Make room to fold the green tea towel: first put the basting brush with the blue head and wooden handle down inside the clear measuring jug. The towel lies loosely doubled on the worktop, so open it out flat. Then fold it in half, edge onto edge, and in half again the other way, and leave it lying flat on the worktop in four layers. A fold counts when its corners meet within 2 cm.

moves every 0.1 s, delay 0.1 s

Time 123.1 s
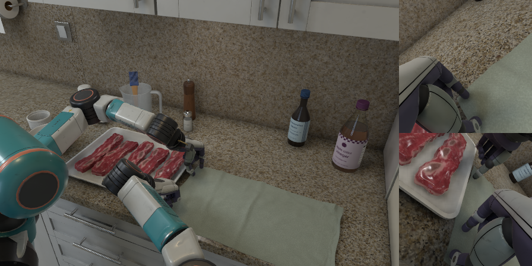C532 R476673415517598495552495585014t515524622i515571623m506536587r492531578l481533570e501635327 L498673462514599490442500418014t515476622i515430623m506464587r491469578l482468570e407631491

hold
R500501500t500502500i500495499 L499501498
R500501501t500505500i501492499 L498501497
R501501501i501494499 L497500496t499501501
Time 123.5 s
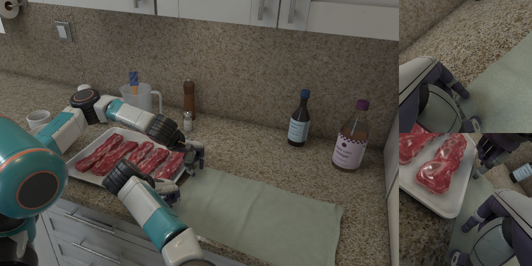C532 R476673415517598495552495585012t514525622i515568623m506536587r492531578l481533570e501635327 L498674462514599490442500418013t515475621i515430623m506464587r491469578l482468570e407631491

R501501501t501504500i500499500 L497500496
R500500502t501504500 L497500496
R501500502t501504500 L498501496t499502501
R502500501t501504500 L498501496
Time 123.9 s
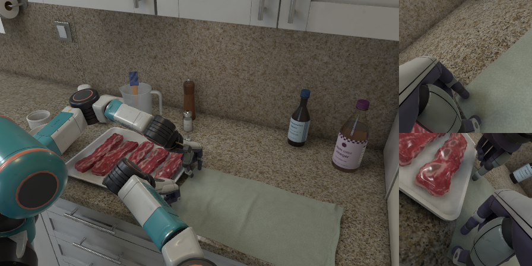C532 R476673416517598495552495585005t514530622i515565622m506536587r492531578l481533570e501636328 L497674460514599490442500418013t515474622i515430623m506464587r491469578l482468570e406631491

R502500501t501504500i500499500 L498501495
Rt500504500 L498501495t500504501
R500500501t500503500i500498500 L497501496t500504501
R500500501t500503500i500497499 L497500498t500505501
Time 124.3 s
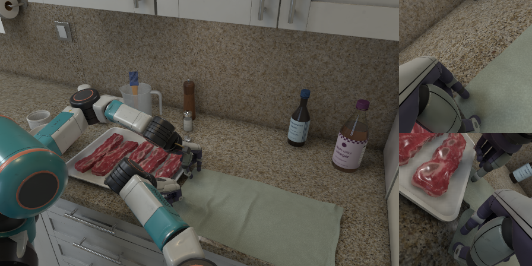C532 R477674417517598495552495585000t515535622i515564623m506536587r492531578l481533570e501636328 L496673459514599490442500418012t515474622i515430623m506464587r491469578l482468570e407631491

R499499501t500503500i500496499
Rt500503500i500499500
Rt500503501i499503501 Lt499503500
Rt500503500
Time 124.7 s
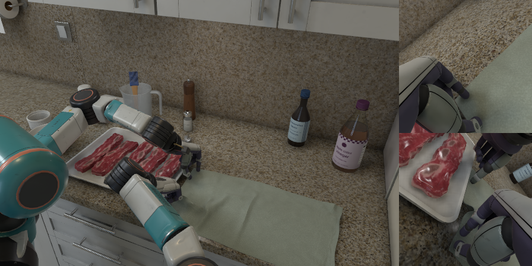C532 R477673417517598495552495585000t515538622i516562622m506536587r492531578l481533570e501635329 L496673458514599490442500418015t515477622i515430623m506464587r491469578l482468570e407631491

Rt500504500i500498500
R500500500t500505499i501496499
Ri501495499 Lt499501500
Rt500505499
Ri499504501
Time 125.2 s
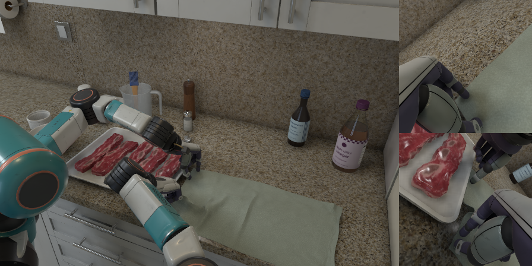C532 R477673417517598495552495585000t515540622i516560622m506537587r492531578l481533570e501635329 L496673458514599490442500418016t515478622i515430623m506464587r491469578l482468570e407631491

Rt500505500 Lt499500500
Ri500503500
Rt500506499i501497499 Lt499499500
Rt499507499i500499500 L500500500
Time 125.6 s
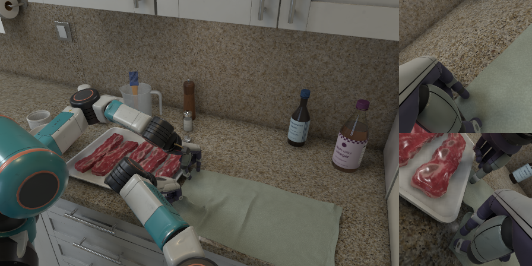C532 R477673417517598495552495585000t516541623i516563622m506538588r492531578l481533570e501635328 L496673458514599490442499418016t515477622i515430623m506464587r491469578l482468570e407631491

Ri499504501
Ri499504501 Lt500499500
R500501500i500499500
Ri501496500
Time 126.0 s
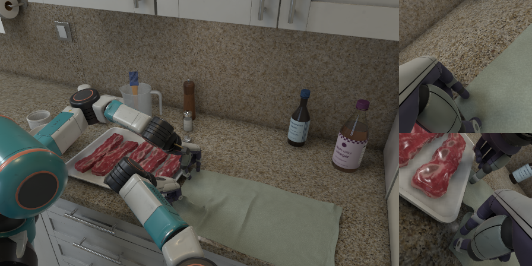C532 R477673417517598495552495585000t515541624i515565623m506538588r492531578l481533570e501635328 L496673458514599490442500418015t514477622i515430623m506464587r491469578l482468570e407631491

Ri501495499
Ri501495499
hold
Ri499504501
Rt500505498i499503501
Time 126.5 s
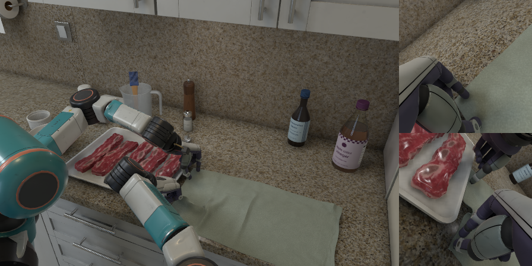C532 R477673417517598495552495586000t515541624i517558621m506538588r492531578l481533570e501635329 L496673458514599490442500418015t515476622i515430623m506464587r491469578l482468570e407631491

Ri500499500
hold
Rt500504498i501496499 Lt501499500
Ri501496499
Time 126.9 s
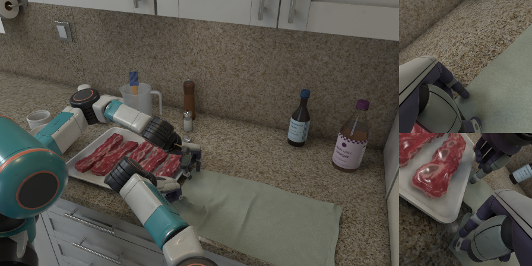C532 R477673417517598495552495586000t516541624i516559622m506538588r492531578l481533570e501635329 L496673458514599490442500418015t515476622i515430623m506464587r491469578l482468570e407631491

Rt499503498i500497499
Ri500499500
Rt500502499
hold
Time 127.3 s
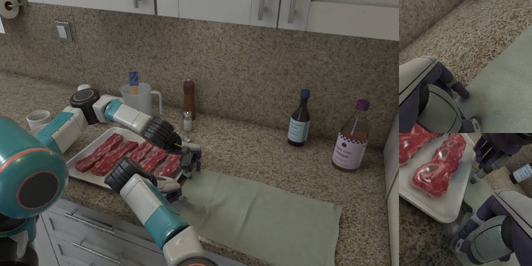C532 R477673417517598495552495585000t516541623i517556621m506537587r492531578l481533570e501635329 L496674458514599490442500418014t515476622i515430623m506464587r491469578l482468570e407631491

R499500499t499502499i500497499
Ri500496499
Rt499501499 L501500499t499501500
hold
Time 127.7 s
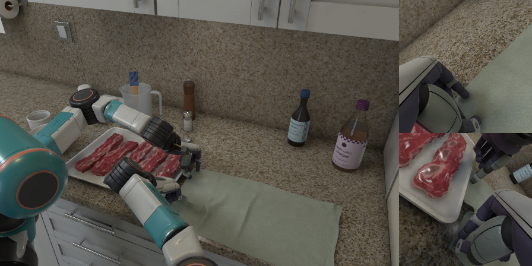C532 R477673417517598495552495585000t515541623i517554620m506537587r492531578l481533570e501635329 L495674458514599490442500418013t516475622i515430623m506464587r491469578l482468570e406631491

Ri501496499
Rt500503499i500498500 Lt500501501
Rt502517493i503485494m500498497r500499497l501499498
Rt504529485i505474487m500498496r500499496l502499496
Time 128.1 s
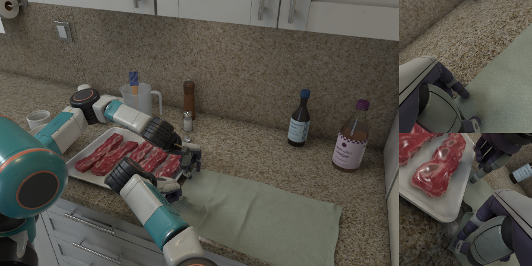C532 R477673417517598495552495585000t515540622i517552620m506537587r492531578l481533570e501635328 L496673458514599490442500418014t515476622i515430623m506464587r491469578l482468570e407631491

Rt505536479i507469481m500498496r500499496
Rt505537478i506471481m501498496r500499496l502500496 Lt500501500
Rm501498496r500499496l502499496
Rm501498496r500499496l501499496
Rt507538478i506473482m500498496r500499496l501499496
Rm500498496r500499496l500500496
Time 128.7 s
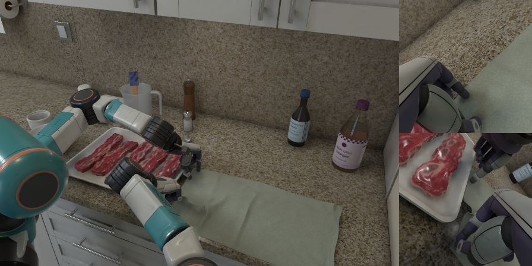C532 R477673417517598495552495585000t514540622i519546618m506536584r492530572l484531563e501636328 L496673458514599490442500418014t515476622i515430623m506464587r491469578l482468570e407631491

Rm500498496r500499496
Rm500499496r500499496l500500498
Rm500499496r500500496l500500498 Lt501501500
Ri506472481m500499496 L498500500
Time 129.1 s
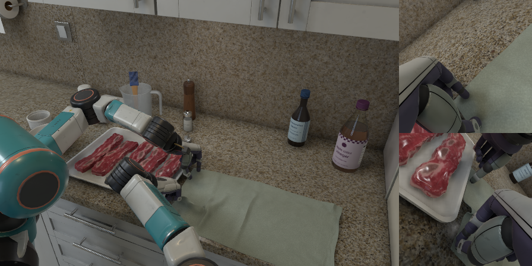C532 R477674417517598495552495585000t513541622i518547618m506536582r492528567l483531559e501636328 L496673458514599490442499418014t514476622i515430623m506464587r491469578l482468570e407631491

Rm501499496r500500497
Rm501499496r500500497
Rm501499496
Rm500499496
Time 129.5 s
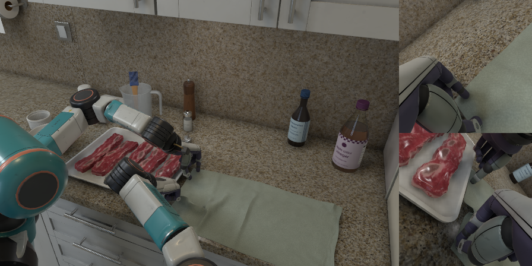C532 R477673417517598495552495585000t512542622i518547618m506537579r492528564l483531557e501636328 L495673458514599490442500418014t516476622i515430623m506464587r491469578l482468570e407631491

Rm500499496 Lt499501500
hold
Rm500499497
Rm500498498
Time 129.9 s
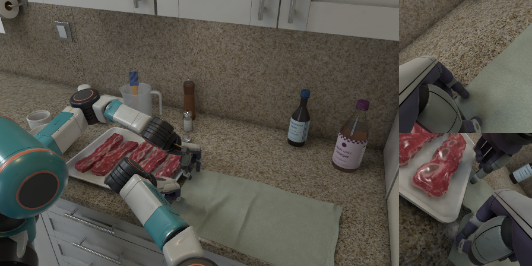C532 R477673417517598495552495585000t512542622i518547618m507536575r492528564l483531557e501635328 L496673458514599490442500418015t516477622i515430623m506464587r491469578l482468570e407631491

Rt503501500i499506502m500498500r499501502l501500504 L500500500t499500500
Rm500498505r499502507l500501508
Rt505523489i504483491m500499507r499502508l500501509
Rt506535480i507469481m500499502r500501502l501501504 Lt499500500
Rt507537478i508469480m500499497r500499496l501500498
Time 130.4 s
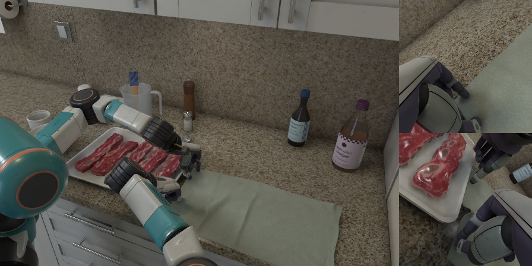C532 R477673417517598495552495585000t513541622i518549619m506534577r492530572l482531564e501635328 L496673458514599490442500418015t515477622i515430623m506464587r491469578l482468570e407631491

Ri507471481m500499496r500499496l501500496 Lt499499500
Rr500499496l501500496
Rm501499497r500499496l501500497
Rr500500496
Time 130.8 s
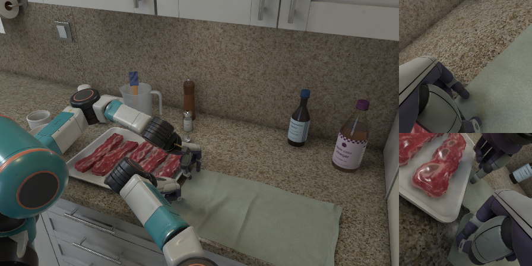C532 R477673417517598495552495585000t511543622i518546618m506535575r492529568l483531559e501635328 L496673458514599490442500418015t515476622i515430623m506464587r491469578l482468570e407631491

Rt504501500i500507502m501498500r500501499l500500502
R500496501t504499500i500508502m500499500r500501501 L500497500t499506500i500494500
R502491502t503492501i499514503m500500502r499500503 L501491499t499507500
R502487504t501485500i498518503m500501506r499500503l500501508 L501486499
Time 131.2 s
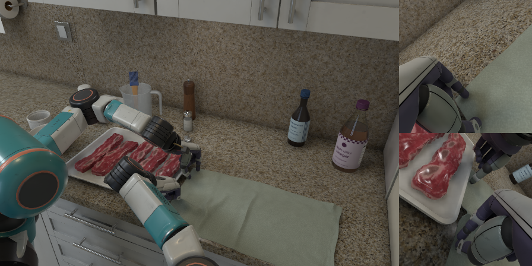C532 R477672418517598495552495585000t513540623i518553620m507534575r492530568l483531560e501635329 L495673458514599490442499418018t514478622i515427623m506464587r491469578l482468570e406631491

R502485505t500483500i498517503m500500509r500500507l500500505 L500485499t501502500e500490497
R502488504t500488499i498511501m499502510r500500506l500501509 L499489500t501500500
R500494502i499504500r500501504l500501506 L499493500t501499500
Rr500501502l500501505
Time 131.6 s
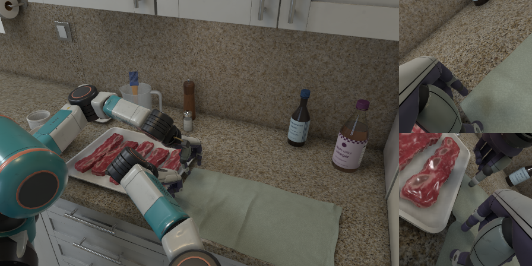C532 R478667419517598495552495585014t514524622i516571623m506536585r492530575l482531567e500632330 L496667458514599490442500418023t515482622i515424623m506464587r491469578l482468570e406628490

Rt501500500m500500501r500501501l500501502
Ri499500500r500501501
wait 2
R499501498 L499502501501498501500t500497500i499502500
R499503496499499501500 L499504502501496501500t500495500i499504500
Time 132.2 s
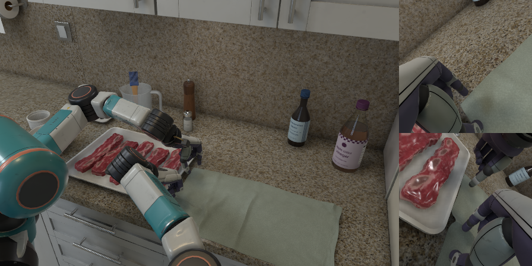C532 R478667419517598495552495585015t515523622i515571623m506536587r492531578l482532570e500632330 L496667458514599490442500418022t515481622i515424623m506464587r491469578l482468570e407628490

R500505494499498502500 L500504502501496501500
R500505495499498502500 L500504501501497502500t500496500
R499504495499499502500 L499504501501497502500i500503500
R499504495500499502500 L499505501501497502500t500498499
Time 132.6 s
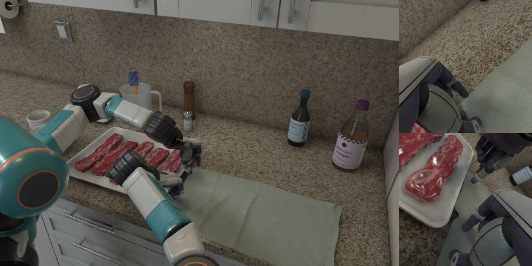C532 R478669417515599494550497587015t515524622i515571623m506536587r492531578l482532570e501633328 L496669459512599492447500415016t515476622i515427623m506464587r491469578l482468570e409628489

R500506496 L500507501t501489497i502511499m501501497r500501497l501500498
R500508498500499501500 L500508501500499501500t500500501i500499500m501500500r500500499l500500501
R499508500 L499507501500499500500t500499500i500499500
R499507501 L499506501t499505502i499496501m500499502
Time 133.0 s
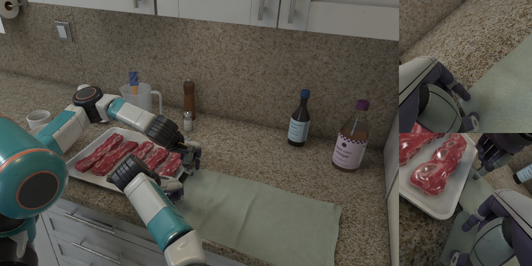C532 R478672416513599494549498587015t515524622i515571623m506536587r492531578l482532570e501636326 L496672459510599493449499414005t516470621i516434622m507465585r491469577l482468569e410629489

R500504500 Lt500503500
L499501499
R500501499t501501500 L500501499t500503500
hold
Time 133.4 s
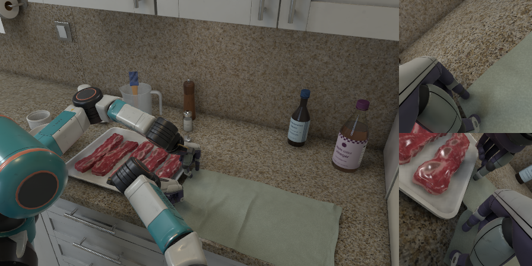C532 R477674416513599494549499587015t514524622i515571623m506536587r492531578l482532570e501637326 L495674460510599493450499414011t515473621i515430623m507464587r491469578l482468570e410630489

Rt501501500i500501500 Lt499501501i500505500
R501501501t500504500i500497500 L499501498t500497501i501508499
Ri500498500 L498501496
R501501501t501504500i500497500 L498501496t500497500
R502501502t501504500i500497500 L498501496t500497500i499500500
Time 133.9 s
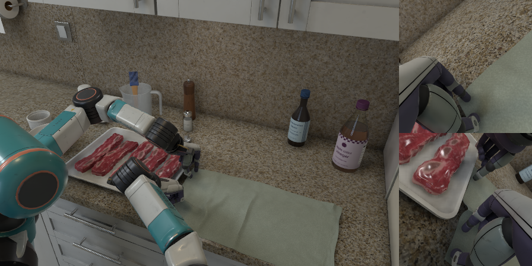C532 R478674416513599494549499587011t514526622i515570623m506536587r492531578l482532570e501637326 L495674459510599493450499414005t515470622i516437622m507464587r491469578l482468570e410629489

Ri500497500 L498501496i500499500
R501501502t500503501i500497500 L497501496t500498501
Rt501503500i501496499 L497501496t500498501
R501501502t501504500i501495499 L497501496t500498501i500499500
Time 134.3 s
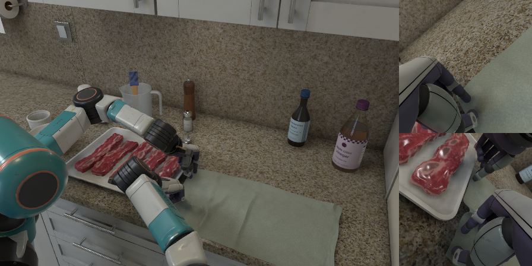C532 R478674417513599494549499587006t514530622i515566623m506536587r492531578l482532570e501637326 L494674457510599493450499414000t515465621i516437622m507464587r491469578l482468570e410629489

Rt501505500i500498500 L498501495t499499501i499498500
R501500501i499502500 L498500496t499499501
Rt501504500 L498500497t500499501
R500500501t501504500i500498500 Lt500499501i500499501
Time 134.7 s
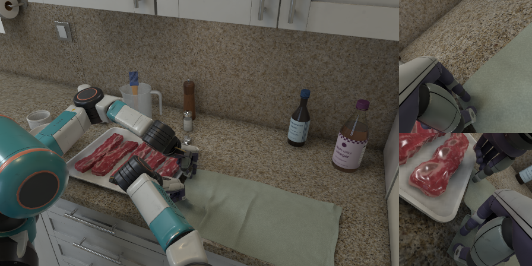C532 R479674417513599494549499587000t514534622i516563622m506536587r492531578l482532570e501637327 L493674456510599493450499414000t516460621i515435622m507463587r491469578l482468570e410629489

Rt501504500i501496499 L500500500t500498501i500494501
Ri501495499 L500500500t500497500
Rt500503500
R500500499t500503500i499504501 Lt499495500
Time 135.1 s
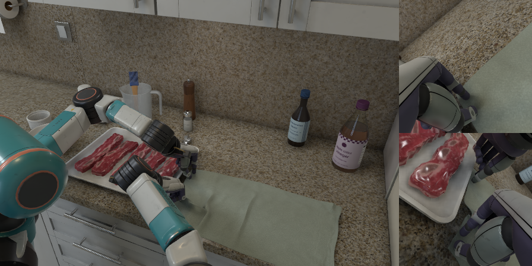C532 R479674418513599494549499587000t515539622i516560622m506536587r492531578l482532570e501637327 L493673455510599493450499414000t516459622i515430623m506463588r491469578l482468570e410629489

Rt500504500
R500500500t500504500i500503500 L500501500
R500500501t500504500i501497500 Lt500494499
Rt500505500i500499500
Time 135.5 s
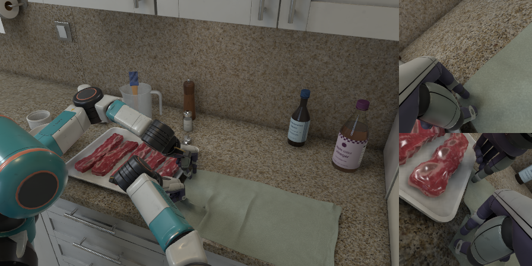C532 R479673417513599494549499587000t515540622i516564622m506537587r492531578l482532570e501637327 L493673455510599493450499414000t516459623i515429623m506462588r491469578l482468570e410629489

Rt500506499i500501500 Lt500497498i500505499
Rt500507499i500499500 Lt501484492i502519497m500502497r500501498l501500499
Ri501496499 Lt499497499i500504500m500502499r500500499l500499501
Rt500507499 Lt499498500i499500500r500499500
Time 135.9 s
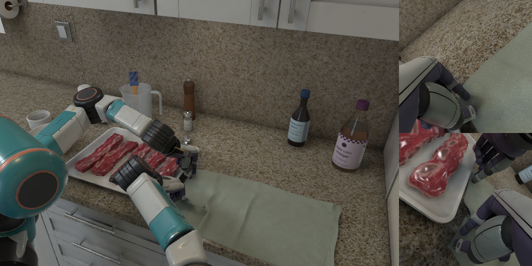C532 R479673418513599494549499587000t515541623i516563622m506537588r492531578l482532570e501637327 L493673455510599493450499414000t517456622i516436622m506462588r491469578l482468570e411629489

Ri500497499 Lt498499501i500499500r500500501
Ri499505501 Lt498497500i501504499
Lt498496500i500501500
Ri499504501 L499501500t498496499i499497500r500500499
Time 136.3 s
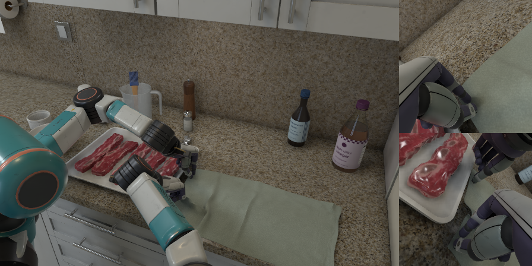C532 R479673418513599494549499587000t516542624i516560622m506538588r492531578l482532570e501636327 L493673455510599493450499414000t517456623i516439622m506462588r491469579l481468571e411629489

Ri500499500 Li499497501
Ri500496499
Ri501495499 Li500499500
Li500502500
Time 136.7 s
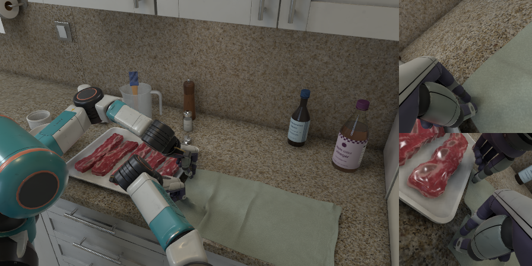C532 R479673418513599494549499587000t516542624i516562622m506538588r492531578l482532570e501636327 L493673455510599493450499414000t517455623i516437622m506462588r491468578l481468571e411629489

Ri499503501 L500501500i501504499
Li501505499
L500501501
Ri500498500 Lt497500499i499496501
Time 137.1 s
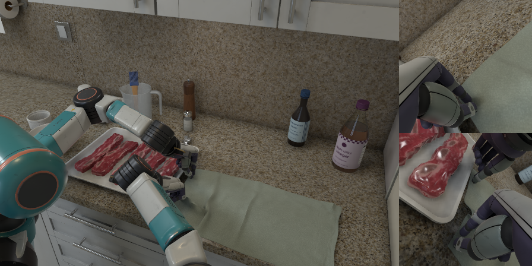C532 R479673418513599494549499587000t516542624i516562622m506538588r492531578l482532570e501636327 L493673455510599493450499414000t517455623i516440622m506462588r491468578l481468571e411629489

Ri501496499
Ri501495499 Li499497500
R499502499t499496498 Lt497509499i500503499
R499502497t499491497i500502501 L502501503t497514499i500501500
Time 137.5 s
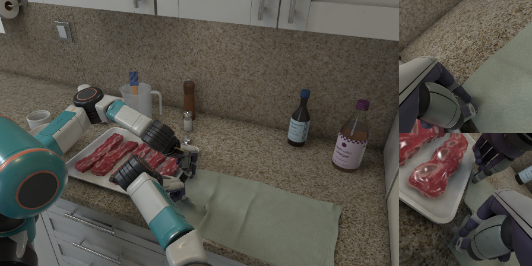C532 R479673418513599494549499587000t516542624i516559622m506538588r492531578l482532570e501636327 L493673455510599493450499414000t517456622i516437622m506463587r491468578l481468571e410629489

R498501496t499486496i499506501 L505500506t497519499i500496501
R497500496t499482497i499509501 L506500508t497521499i499491501
R497499497t500485499i499510501 L505500508t498521499i499490501
R497499497t500490501i499511500 L505500508t499519498i499490500
